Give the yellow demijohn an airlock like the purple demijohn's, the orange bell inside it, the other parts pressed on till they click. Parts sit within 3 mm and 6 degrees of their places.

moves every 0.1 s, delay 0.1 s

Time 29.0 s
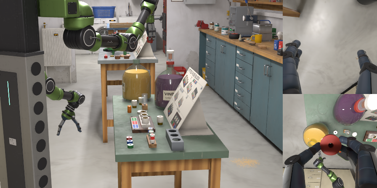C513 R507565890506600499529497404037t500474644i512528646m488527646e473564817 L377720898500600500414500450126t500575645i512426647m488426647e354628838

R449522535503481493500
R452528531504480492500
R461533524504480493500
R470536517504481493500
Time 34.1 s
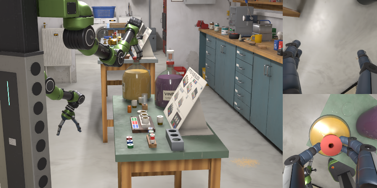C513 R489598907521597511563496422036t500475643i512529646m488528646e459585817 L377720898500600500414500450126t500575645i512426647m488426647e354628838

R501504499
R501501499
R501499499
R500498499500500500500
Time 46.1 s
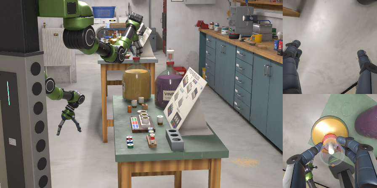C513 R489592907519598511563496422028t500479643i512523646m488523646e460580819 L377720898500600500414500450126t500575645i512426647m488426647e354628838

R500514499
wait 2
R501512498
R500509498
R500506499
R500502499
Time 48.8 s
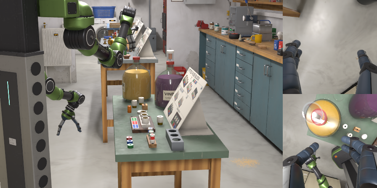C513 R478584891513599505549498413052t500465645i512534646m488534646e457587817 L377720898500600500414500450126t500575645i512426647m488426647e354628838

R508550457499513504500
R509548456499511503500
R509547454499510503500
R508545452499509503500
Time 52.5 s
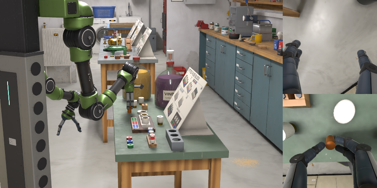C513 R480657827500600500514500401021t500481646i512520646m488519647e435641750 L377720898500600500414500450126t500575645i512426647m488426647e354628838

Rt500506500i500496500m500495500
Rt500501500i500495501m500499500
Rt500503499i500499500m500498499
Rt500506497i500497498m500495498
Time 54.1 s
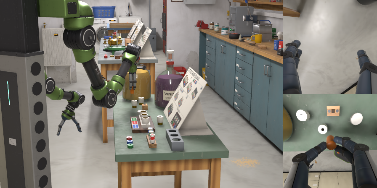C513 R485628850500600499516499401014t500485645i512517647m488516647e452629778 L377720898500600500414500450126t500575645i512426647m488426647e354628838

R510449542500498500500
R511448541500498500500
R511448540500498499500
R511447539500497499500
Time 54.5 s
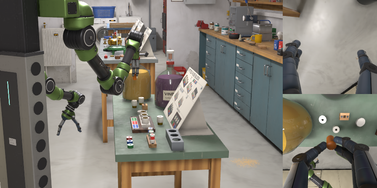C513 R488613863500600498518498402014t500485645i512517647m488516647e458618791 L377720898500600500414500450126t500575645i512426647m488426647e354628838

R511446537
R511444535501497500500
R511443533501497500500
R509443532501496500500
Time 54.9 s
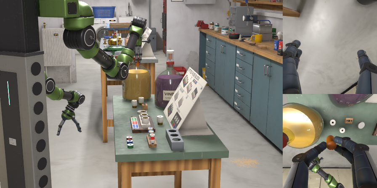C513 R492594876500600498521498402014t500485645i512517647m488516647e464601805 L377720898500600500414500450126t500575645i512426647m488426647e354628838

R506442532500495499500
R503443534500495499500
R498447538500495499500
R493454542500495500500
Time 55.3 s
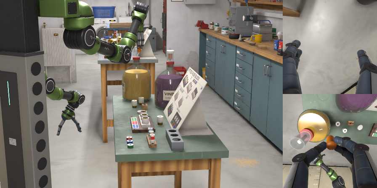C513 R494575888501600497527497404014t500485645i512517647m488516647e468579815 L377720898500600500414500450126t500575645i512426647m488426647e354628838

R489467543500496499500
R487479541500497499500
R489495532501498499500
R493504521
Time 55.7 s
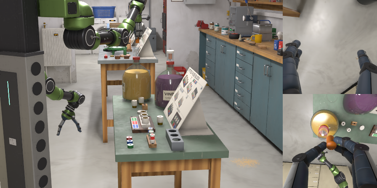C513 R491564903501600496531496405014t500485645i512517647m488516647e465556822 L377720898500600500414500450126t500575645i512426647m488426647e354628838

R497508510
hold
hold
hold
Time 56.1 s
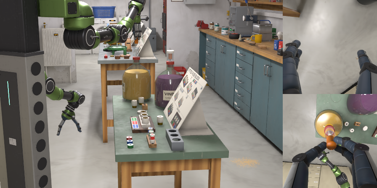C513 R490566907501600497532497405014t500485645i512517647m488516647e463552824 L377720898500600500414500450126t500575645i512426647m488426647e354628838

hold
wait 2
R499500497
hold
hold
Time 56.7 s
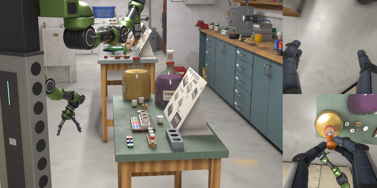C513 R490566907502600497532497405014t500485645i512517647m488516647e463552824 L377720898500600500414500450126t500575645i512426647m488426647e354628838

hold
R500505499498500500500
R499511499497500500500
R499516500497500500500
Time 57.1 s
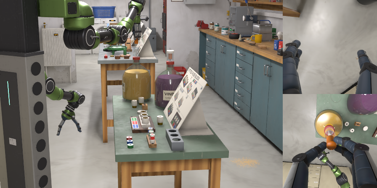C513 R490566907502600497532496405014t500485645i512517647m488516647e463553824 L377720898500600500414500450126t500575645i512426647m488426647e354628838

R499517499
R500518499499500500500
R500517498
R500515498
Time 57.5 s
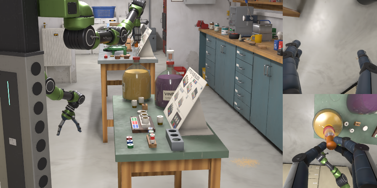C513 R489572908501600494532494405014t500485645i512517647m488516647e463555824 L377720898500600500414500450126t500575645i512426647m488426647e354628838

R499513498
R499508498
hold
hold
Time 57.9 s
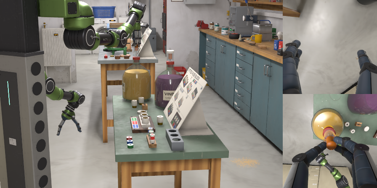C513 R489577907501600494532493406014t500485645i512517647m488516647e463559823 L377720898500600500414500450126t500575645i512426647m488426647e354628838

hold
Rt500504499m500495498
Rt500501500i500499500m500498500
Rt500499500i500501500m500501500
Rt500498500i500502500m500503500
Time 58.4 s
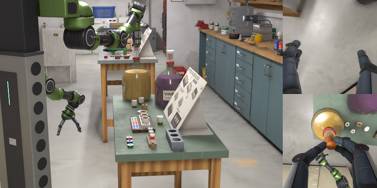C513 R489577907501600494532493406015t500485646i512517647m488516647e463559823 L377720898500600500414500450126t500575645i512426647m488426647e354628838

Rt500497500i500504500m500504500
Rt500496500i500505500m500505500
Rt500492500i500506500m500505500
Ri500503500
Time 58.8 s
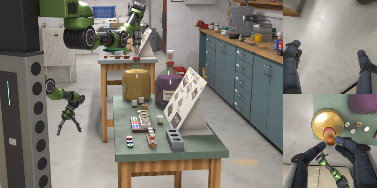C513 R489577907501600494532493406023t500481646i512521647m488521647e463559823 L377720898500600500414500450126t500575645i512426647m488426647e354628838

hold
hold
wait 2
R500498499
hold
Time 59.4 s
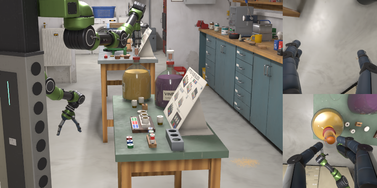C513 R489577907501600494532493406032t500475646i512524647m488524647e463559823 L377720898500600500414500450126t500575645i512426647m488426647e354628838

hold
hold
R497491496t500497500i500503500m500503500
R494483493501499500500t500488500i500512500m500512500
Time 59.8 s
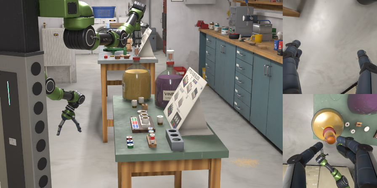C513 R490577908501600494532493406032t500475646i512524647m488524647e463559823 L377720898500600500414500450126t500575645i512426647m488426647e354628838

R483481485t500483500i500518500m500517500
R473488475
R468506464501501501500m500509499
R472523458501503501500
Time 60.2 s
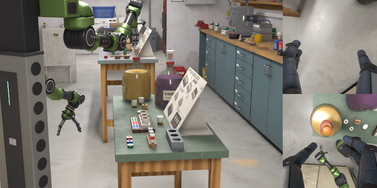C513 R483572902502600495533495406063t500460646i512539647m488539647e461563823 L377720898500600500414500450126t500575645i512426647m488426647e354628838

R482539456501504501500
R493548457501504501500
R504552458500504501500
R510552458500504501500
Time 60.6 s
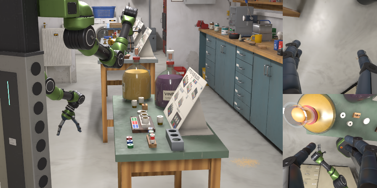C513 R478585888501600498529497404066t500458646i512541647m488541646e458586817 L377720898500600500414500450126t500575645i512426647m488426647e354628838

R514550457500504500500
R515549456500503500500
R516547455500503500500
R516545454500503500500
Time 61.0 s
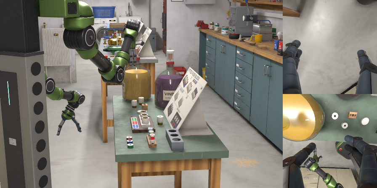C513 R483603873501600498525498403067t500458646i512541647m488541646e458605804 L377720898500600500414500450126t500575645i512426647m488426647e354628838

R516544453500503500500
R516542451500503500500
R516541450
R515539449500503500500
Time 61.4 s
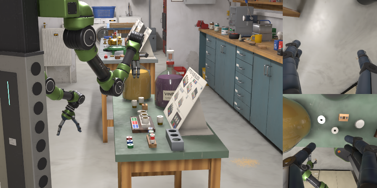C513 R488618857500600499521499402067t500458646i512541647m488541646e458620789 L377720898500600500414500450126t500575645i512426647m488426647e354628838

R514538448
R513537447500503500500
R512537446
R510535447500502500500
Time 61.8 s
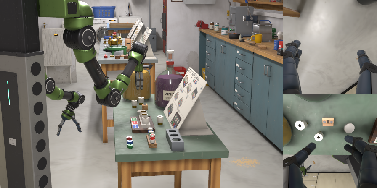C513 R494632839500600499518499402067t500458646i512541647m488541646e454630773 L377720898500600500414500450126t500575645i512426647m488426647e354628838

R508532451500502500500
R506529459501502500500
R504525470
R502521481500501500500
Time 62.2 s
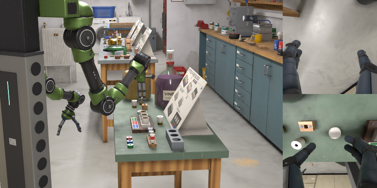C513 R497643823500600500516500401067t500458646i512541647m488541646e448637759 L377720898500600500414500450126t500575645i512426647m488426647e354628838

R500513491
hold
hold
R500499499
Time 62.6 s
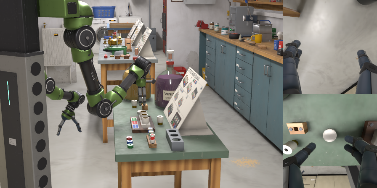C513 R497648819500600500515500401067t500458646i512541647m488541646e445638754 L377720898500600500414500450126t500575645i512426647m488426647e354628838

hold
R500500499t500503500i500496500m500496500
R499508500i500498499m500497500
R499518501i500497500m500497500
R499528501t500503500i500498500m500498500
R500533500t500506499i500496500m500496500
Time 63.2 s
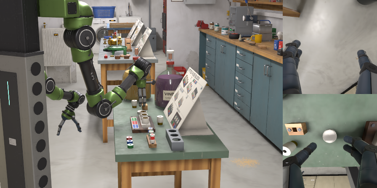C513 R497650820500600500515500401062t500460646i512539646m488539646e444639754 L377720898500600500414500450126t500575645i512426647m488426647e354628838

R500531500t500501500i500499500m500499500
R500524499t500499500
R499514499
hold
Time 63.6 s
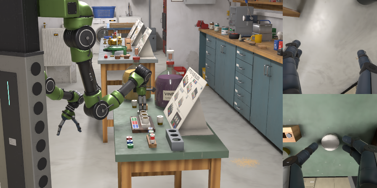C513 R497661820500600500515500401057t500463646i512537647m488537646e440640751 L377720898500600500414500450126t500575645i512426647m488426647e354628838

hold
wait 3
R500499500
R500499501
hold
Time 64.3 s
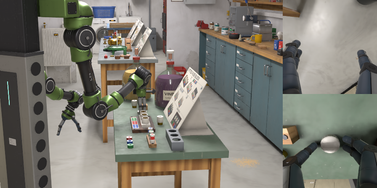C513 R497663820500600500515500401059t500462646i512537647m488537646e440640750 L377720898500600500414500450126t500575645i512426647m488426647e354628838

hold
hold
Rt500504500i500496500m500496500
Rt500505500i500495500m500495500
Rt500505500i500495500
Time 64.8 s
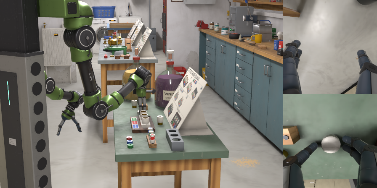C513 R497663820500600500515500401056t500463646i512536647m488536646e440640750 L377720898500600500414500450126t500575645i512426647m488426647e354628838

Rt500505500i500495500m500495500
Rt500505500i500495500m500495500
Rt500505500i500495500m500495500
Rt500505500i500495500m500495500
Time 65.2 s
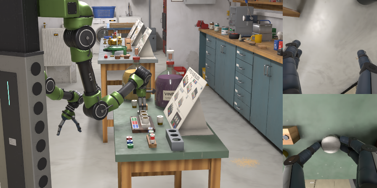C513 R497663820500600500515500401044t500469646i512530647m488530646e440640750 L377720898500600500414500450126t500575645i512426647m488426647e354628838

Rt500506500i500495500m500495500
Rt500501500i500495500m500500501
Rt500507498i500495499m500495499
Rt500520492i500485495m500485495
Rt500532485i500476491m500475491
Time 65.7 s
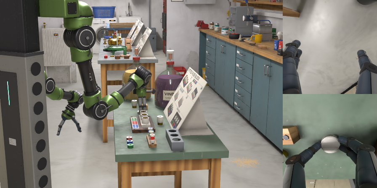C513 R497663820500600500515500401039t500472646i512527647m488528647e440640750 L377720898500600500414500450126t500575645i512426647m488426647e354628838

R499498499t500534484i500473490m500473490
R499490500i500472490m500472490
R499480502t500531486
R499468509500499500500
